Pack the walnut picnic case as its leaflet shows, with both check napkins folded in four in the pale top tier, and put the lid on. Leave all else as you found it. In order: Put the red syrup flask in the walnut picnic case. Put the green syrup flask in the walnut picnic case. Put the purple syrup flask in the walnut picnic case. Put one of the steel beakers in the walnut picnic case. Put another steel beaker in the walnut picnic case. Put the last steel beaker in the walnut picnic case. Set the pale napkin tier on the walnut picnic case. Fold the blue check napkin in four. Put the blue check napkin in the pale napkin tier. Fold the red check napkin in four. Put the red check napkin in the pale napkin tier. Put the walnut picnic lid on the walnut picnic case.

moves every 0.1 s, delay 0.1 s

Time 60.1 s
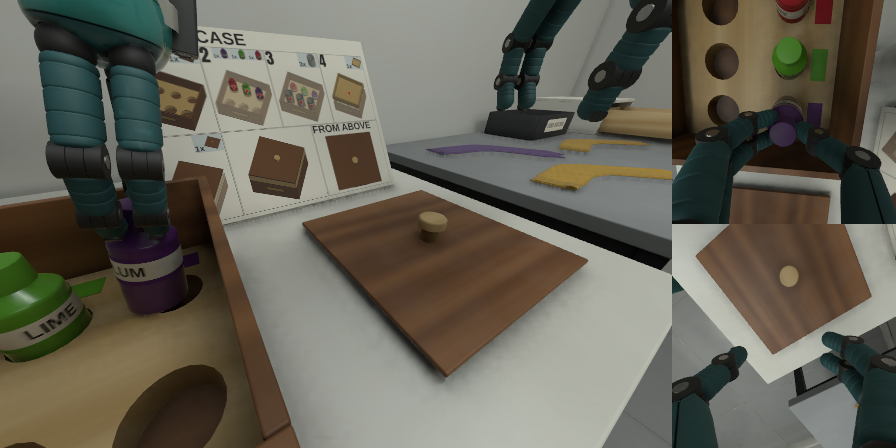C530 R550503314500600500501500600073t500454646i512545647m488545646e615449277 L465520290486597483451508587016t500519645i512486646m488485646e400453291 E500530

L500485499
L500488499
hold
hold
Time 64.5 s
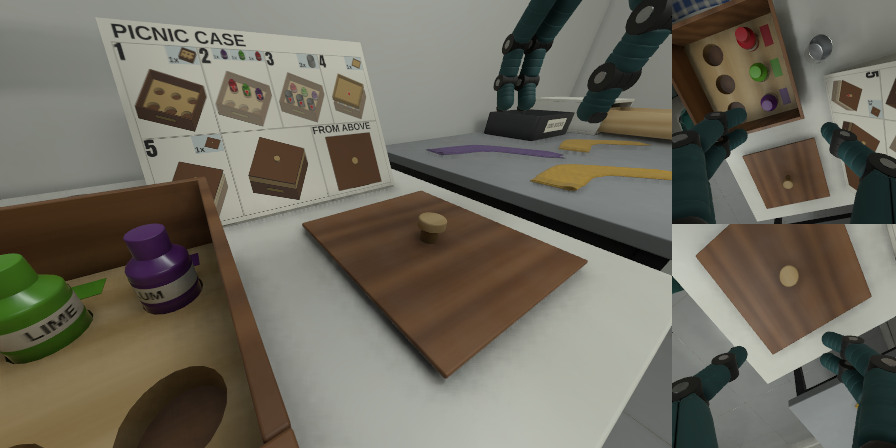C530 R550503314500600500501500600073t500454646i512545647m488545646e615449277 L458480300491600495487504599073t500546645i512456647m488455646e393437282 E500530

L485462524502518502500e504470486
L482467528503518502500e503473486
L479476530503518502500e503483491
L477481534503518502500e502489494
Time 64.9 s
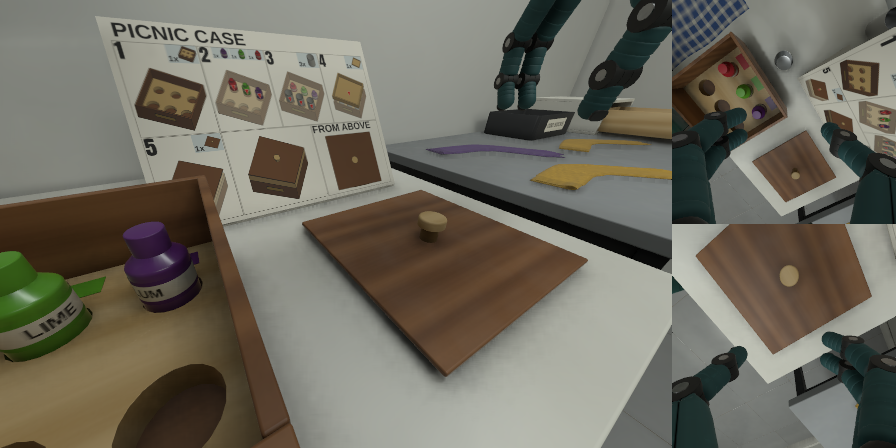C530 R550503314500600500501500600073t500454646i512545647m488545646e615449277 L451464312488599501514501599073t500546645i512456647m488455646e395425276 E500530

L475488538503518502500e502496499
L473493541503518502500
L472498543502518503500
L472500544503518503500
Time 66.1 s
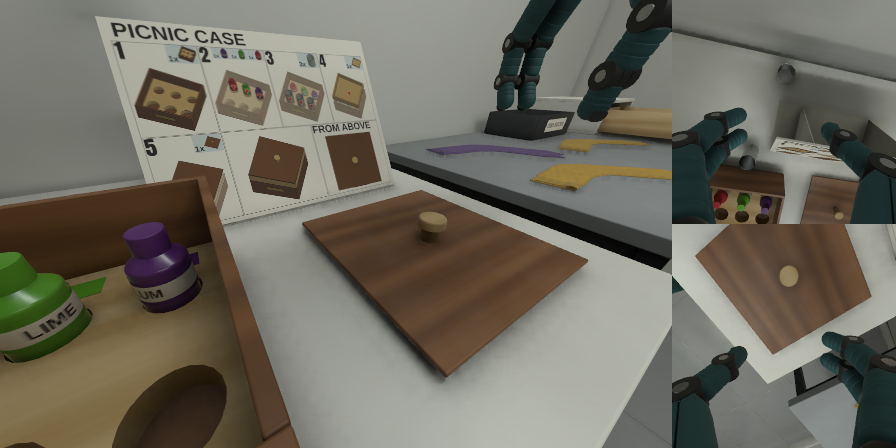C530 R550503314500600500501500600073t500454646i512545647m488545646e615449277 L419469362489597520581497559073t500546645i512455647m488455646e399432284 E500530

L487544520502518501500
L488548517502518502500
L490549515503518502500
L490549514503518502500
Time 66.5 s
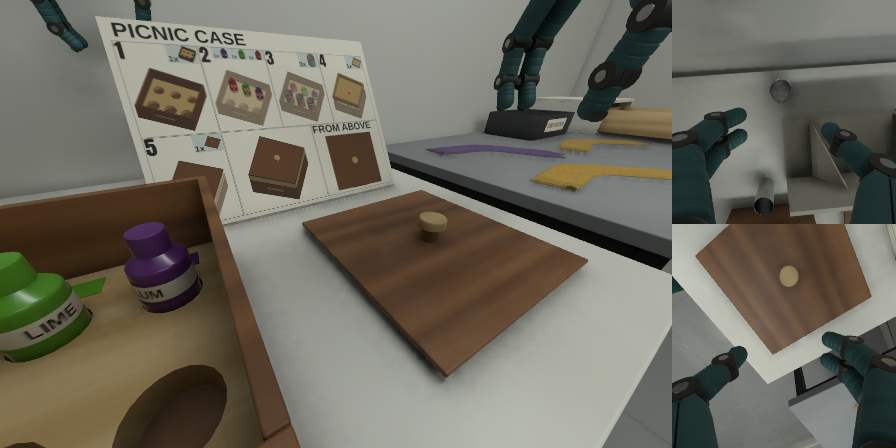C530 R550503314500600500501500600073t500454646i512545647m488545646e615449277 L414488371493597525594498535073t500546645i512455647m488455646e396441286 E500530

L490549515502518502500
L491548515502517501500
L491544513502515501500
L493534510502512501500
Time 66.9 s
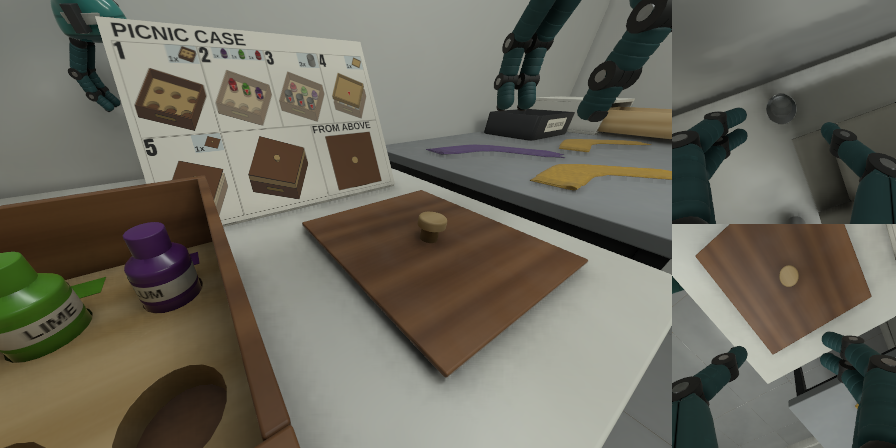C530 R550503314500600500501500600073t500454646i512545647m488545646e615449277 L410509377498596529600499509073t500546645i512455647m488455646e394452287 E500530

L495523507502508501500
L497511503501504501500
L500504501
hold
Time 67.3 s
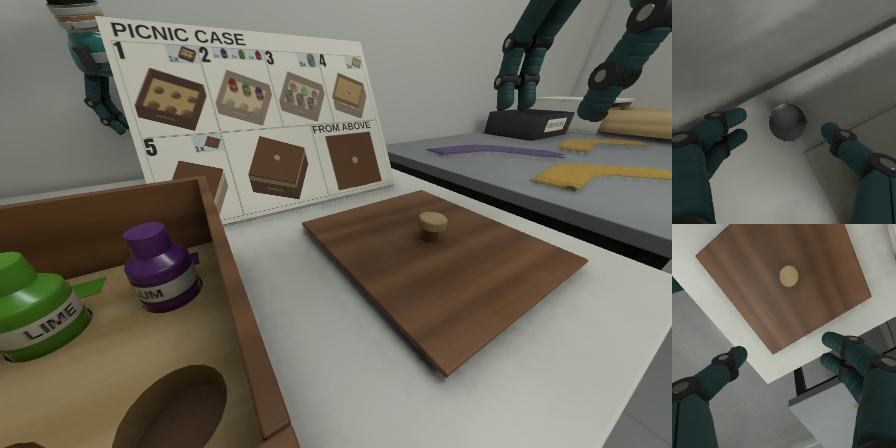C530 R550503314500600500501500600073t500454646i512545647m488545646e615449277 L408518380500595531600500499073t500546645i512455647m488455646e395458288 E500530

L500500500
L500501500t500496500i500504500m500505500
L502508499t500495500i500505500
L505517499500500499500t500495500m500505500
L504523499t500495500i500505500m500505500
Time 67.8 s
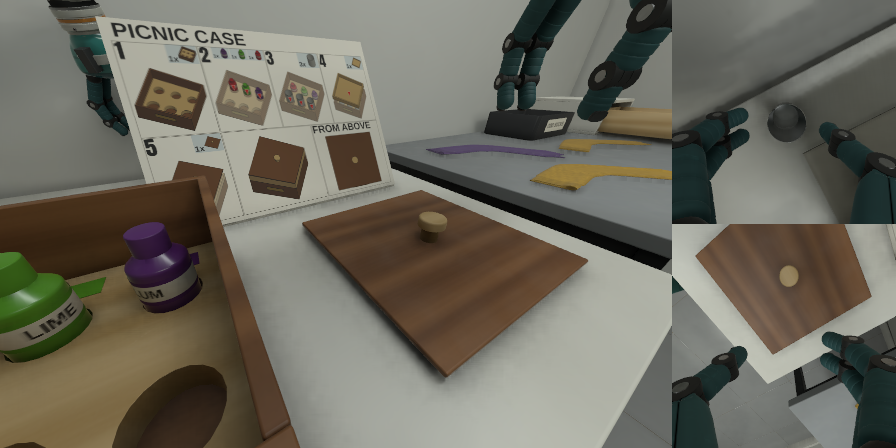C530 R550503314500600500501500600073t500454646i512545647m488545646e615449277 L409519380500595531600500499068t500543645i512458647m488458646e395459288 E500530

L501524500t500495500i500505500m500505500
L500521500t500495500i500505500m500505500
L500515500t500495500i500505500m500505500
L500508500t500495500i500505500m500505500
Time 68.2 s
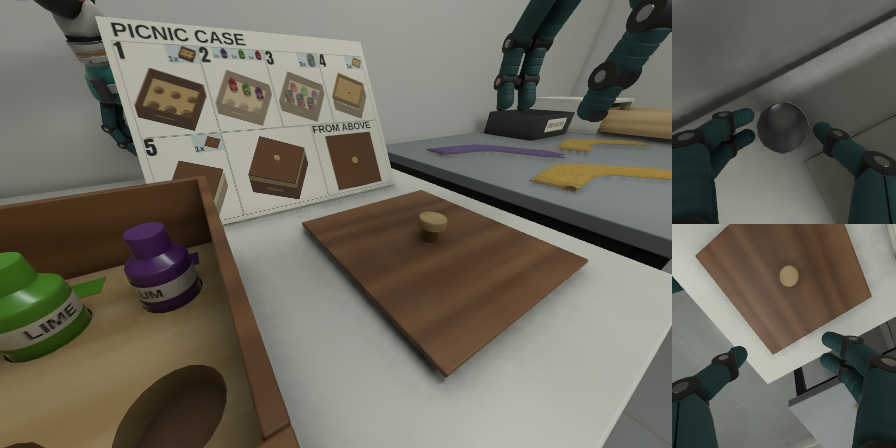C530 R550503314500600500501500600073t500454646i512545647m488545646e615449277 L410529380501595531600499499056t500537646i512464647m488464646e395464289 E500530

Lt500495500i500505500m500505500
Lt500495500i500505500m500505500
Lt500495500i500506500m500505500
Lt500499500i500501500m500505500
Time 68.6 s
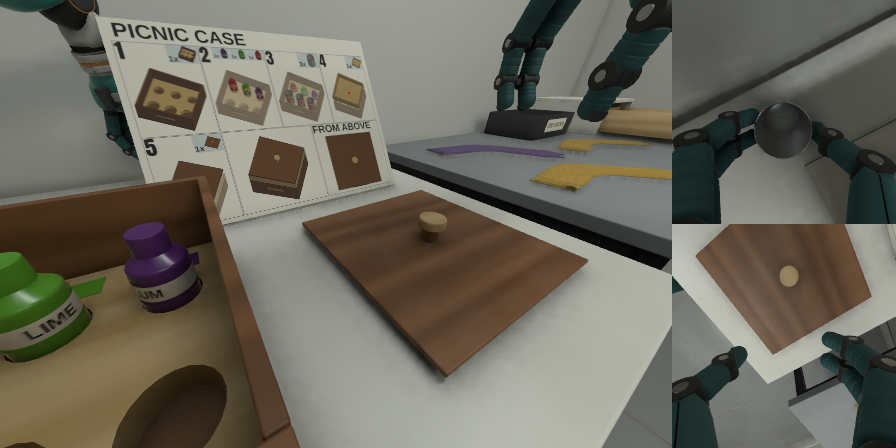C530 R550503314500600500501500600073t500454646i512545647m488545646e615449277 L410531380501595531600499499045t500532646i512469647m488469646e395465289 E500530

Lt500497499i500502499m500501500
Lt500493498i500505498m500504499
Lt500488497i500509498m500507498
Lt500488497i500509498m500508498
Li500509498
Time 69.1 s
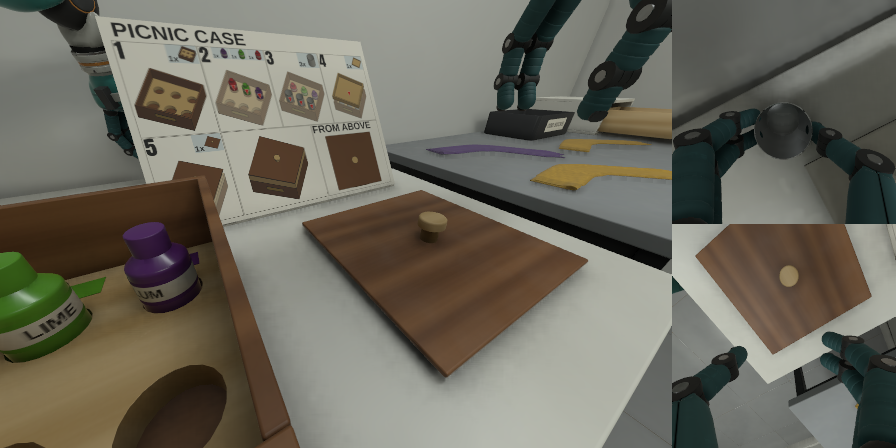C530 R550503314500600500501500600073t500454646i512545647m488545646e615449277 L410531380501595531600499499043t500530645i512470646m488471646e395465289 E500530

R499500501 L500497500
R492502509 L501485500
R484504518 L503470500500501500500
R476505527 L509458499500504500500
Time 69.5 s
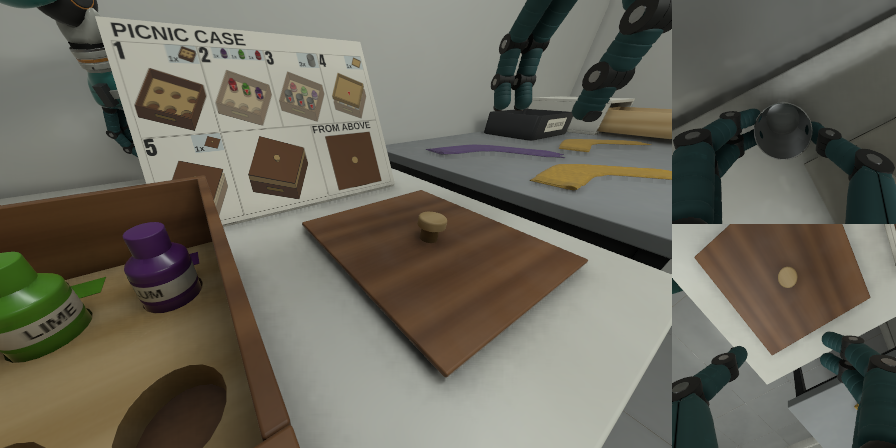C530 R549504316499600500501500600073t500454646i512545647m488545646e613450278 L410528380501595531600499499042t500530645i512470646m488471646e395464289 E500530

R471506533 L515452498500507500500
R469507535 L519450498500509500500
R469508534 L521450497500509500500
R470507533 L522450497500509500500e509475502
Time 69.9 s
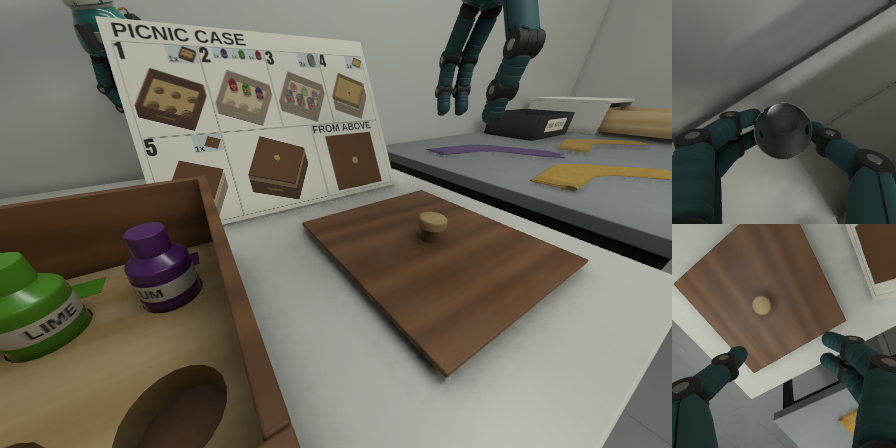C530 R537506329500600499501501600073t500454646i512545647m488545646e600453289 L416509379504595531599500490042t500530645i512470646m488471646e395455288 E500530

R473506530 L522450497500510500500
R480504523 L522450497499510500500
R487503516501500499500 L522451497499510500500
R493501508 L523451497500510500500
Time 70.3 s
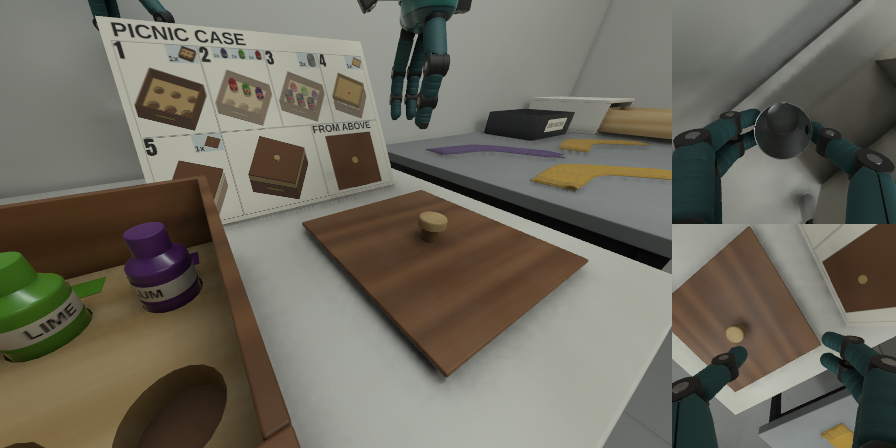C530 R526509342500600499501501600073t500454646i512545647m488545646e585455297 L425487377508595530597500475042t500530645i512470646m488471646e400445289 E500530

L523451497500509500500
R500500500 L524451496500509500500
L527454493500511500500
L533463486500512500500
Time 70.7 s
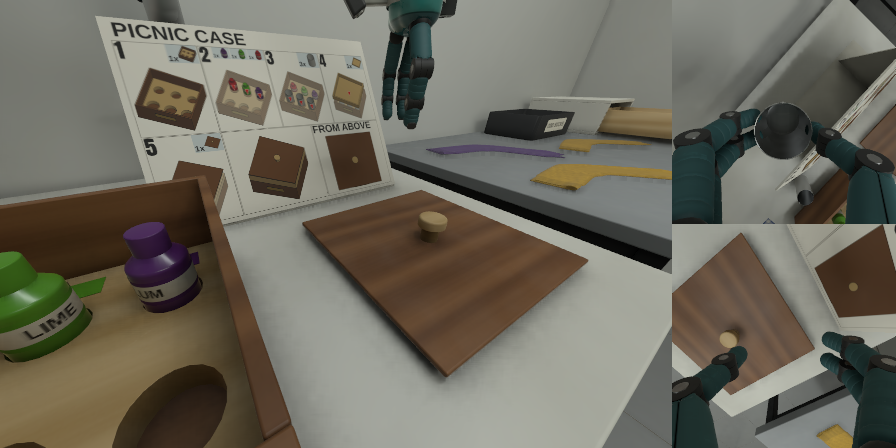C530 R524509344501600500501500600073t500454646i512545647m488545646e582456298 L435466376512595529592500462042t500530645i512470646m488471646e409436291 E500530

L538473480500512500500
L540488474500512500500
L541502470500512500500
L539513468500511500500
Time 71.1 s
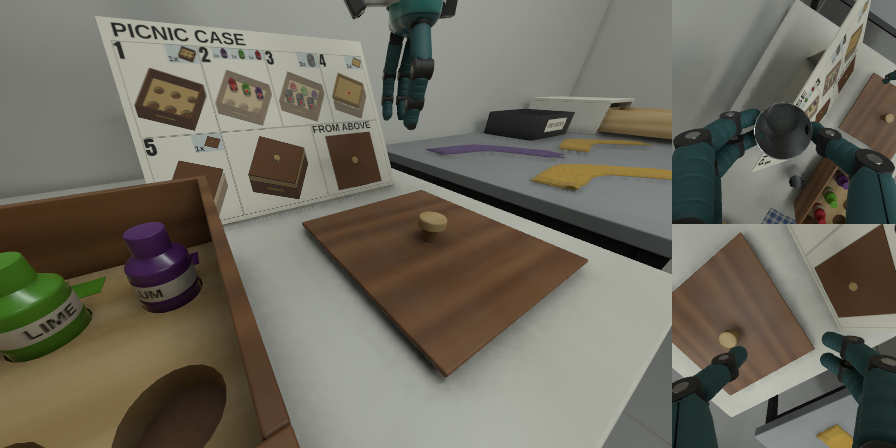C530 R524509344500600500501500600073t500454646i512545647m488545646e582456298 L451454367517595526584500445042t500530645i512470646m488471646e413430290 E500530

L538518467499510500500
L538521467499510500500e491504497
L538521467500510499500
L537521467500510499500
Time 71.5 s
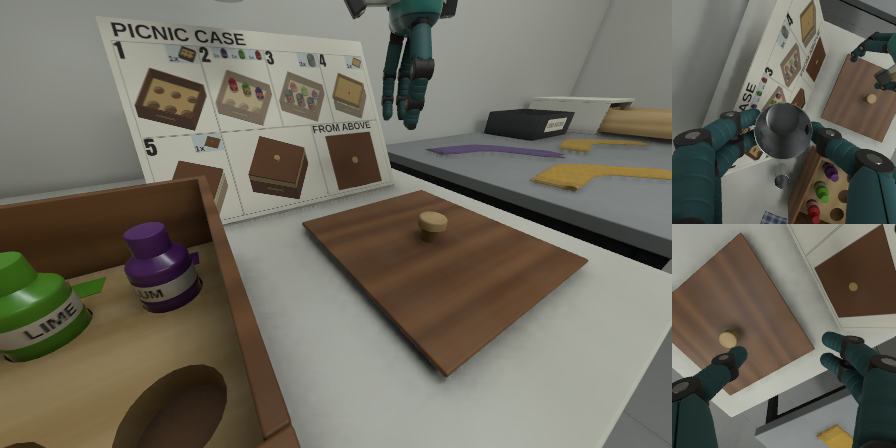C530 R524509344500600500501500600073t500454646i512545647m488545646e582456298 L468461353520595523574501433042t500530645i512470646m488471646e407432289 E500530

L537522468499510500500
L538520468499510500500
L538520467499509499500
L537521467499509499500
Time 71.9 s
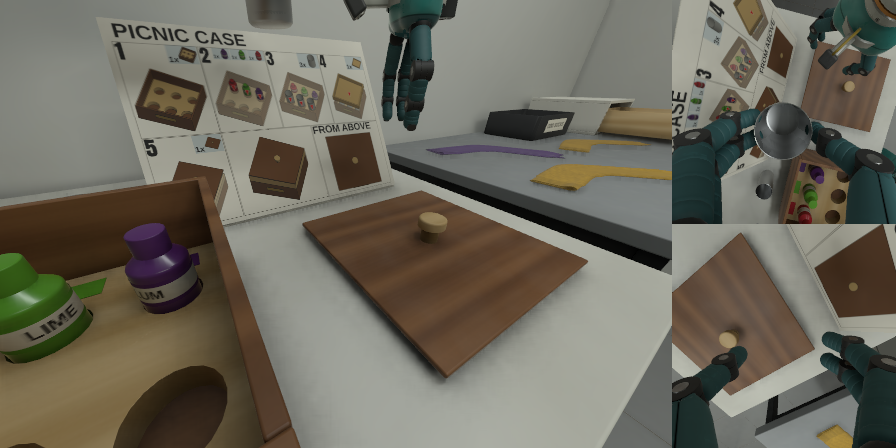C530 R524509344500600500501500600073t500454646i512545647m488545646e582456297 L484470338523595520563501423042t500530645i512470646m488471646e408435290 E500530

L537521467500510500500e514501507
Re500497500 L538520467500510500500
L538520467500510500500
L538519467500510499500
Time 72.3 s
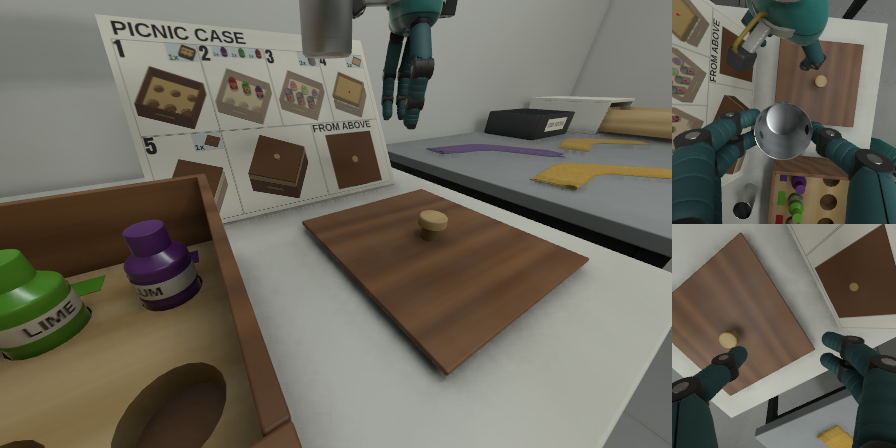C530 R524509344501600500501500600073t500454646i512545647m488545646e582455298 L500479323526595516552501415042t500530645i512470646m488471646e414435293 E500530

L537522467499510500500
L537521468499509500500
L538520468500509500500
L537520468500509499500
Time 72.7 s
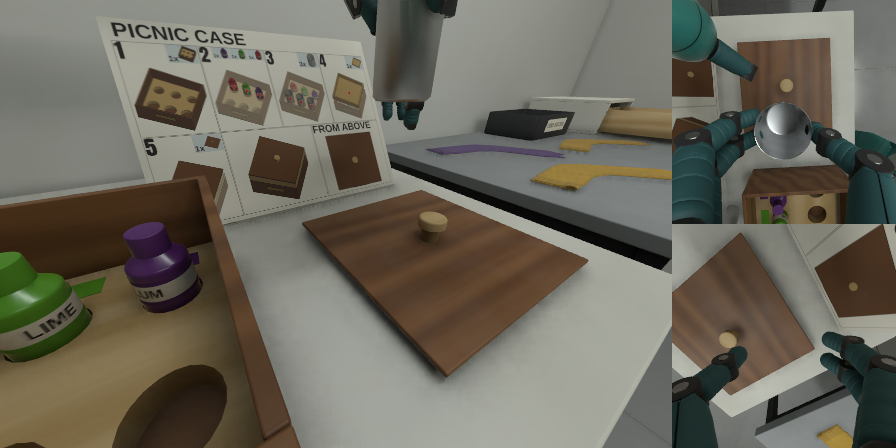C530 R524509344501600500501500600073t500454646i512545647m488545646e582455297 L516488309528595512539500408042t500530645i512470646m488471646e425438297 E500530

L534518470500509499500
L526515477500507500500
L518510485500505500500
L509505492
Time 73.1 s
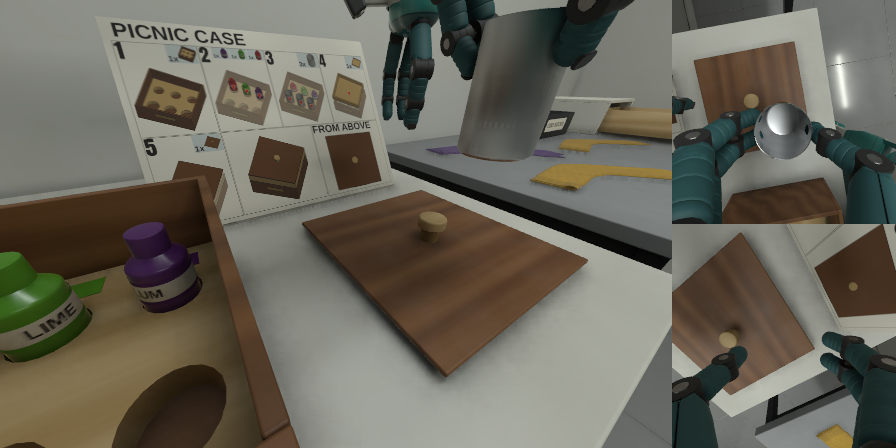C530 R524509344501600500501500600073t500454646i512545647m488545646e582455298 L530496296529595509527501404042t500530645i512470646m488471646e439441300 E500530

hold
R500500500
hold
hold
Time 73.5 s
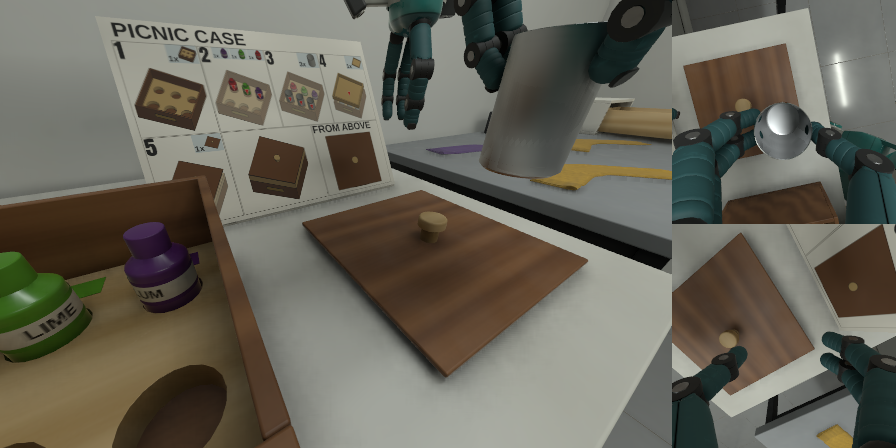C530 R524509344500600500501500600073t500454646i512545647m488545646e582455298 L532498294529595508525500403042t500530645i512470646m488471646e441441300 E500530

B498503502
B495508506
B491513510
B487518514
